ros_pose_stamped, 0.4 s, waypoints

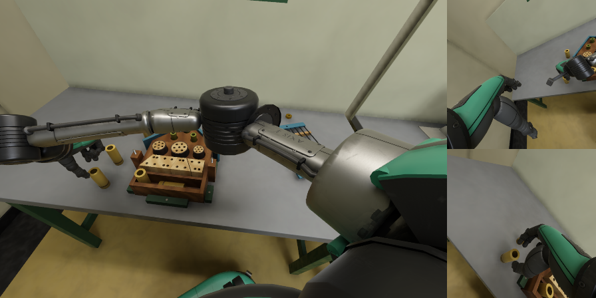R 531 133 103, -1 0 -100, 97 -25 -1, 41, tips 15 19 124, 24 75 125, 6 76 125, -10 40 66, -22 39 60. L 410 331 396, 0 0 -100, -99 16 0, 96, tips 15 12 123, 21 -106 124, 4 -106 125, -13 -107 122, -28 -104 102. Base. Head -28 43. Camera 114 -38 505, 58 -34 -74, -46 -88 4
right_pose: {position: {x: 0.5314, y: 0.1328, z: 0.1029}, orientation: {x: -0.790, y: -0.613, z: 0.001, w: 0.003}}
right_gripper: {position: 0.0408}
right_thumb: {thumb_x: 0.0150, thumb_y: 0.0193, thumb_z: 0.1241}
right_index: {index_x: 0.0236, index_y: 0.0746, index_z: 0.1254}
right_middle: {middle_x: 0.0059, middle_y: 0.0756, middle_z: 0.1252}
right_ring: {ring_x: -0.0098, ring_y: 0.0403, ring_z: 0.0662}
right_little: {little_x: -0.0217, little_y: 0.0392, little_z: 0.0596}
left_pose: {position: {x: 0.4095, y: 0.3308, z: 0.3965}, orientation: {x: -0.647, y: 0.762, z: -0.002, w: 0.001}}
left_gripper: {position: 0.0960}
left_thumb: {thumb_x: 0.0151, thumb_y: 0.0120, thumb_z: 0.1231}
left_index: {index_x: 0.0211, index_y: -0.1057, index_z: 0.1242}
left_middle: {middle_x: 0.0040, middle_y: -0.1062, middle_z: 0.1253}
left_ring: {ring_x: -0.0125, ring_y: -0.1069, ring_z: 0.1215}
left_little: {little_x: -0.0281, little_y: -0.1044, little_z: 0.1022}
base: {forward: 0.0000, left: 0.0000, turn_left: 0.000}
head: {pan: -0.486, tilt: 0.750}

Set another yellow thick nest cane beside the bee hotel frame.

right_pose: {position: {x: 0.5313, y: 0.1316, z: 0.0791}, orientation: {x: -0.787, y: -0.617, z: -0.004, w: 0.001}}
right_gripper: {position: 0.0348}
right_thumb: {thumb_x: 0.0150, thumb_y: 0.0234, thumb_z: 0.1245}
right_index: {index_x: 0.0236, index_y: 0.0723, index_z: 0.1249}
right_middle: {middle_x: 0.0059, middle_y: 0.0730, middle_z: 0.1250}
right_ring: {ring_x: -0.0100, ring_y: 0.0403, ring_z: 0.0662}
right_little: {little_x: -0.0207, little_y: 0.0392, little_z: 0.0596}
left_pose: {position: {x: 0.4096, y: 0.3308, z: 0.3964}, orientation: {x: -0.647, y: 0.762, z: -0.001, w: 0.001}}
base: {forward: 0.0000, left: -0.0001, turn_left: 0.000}
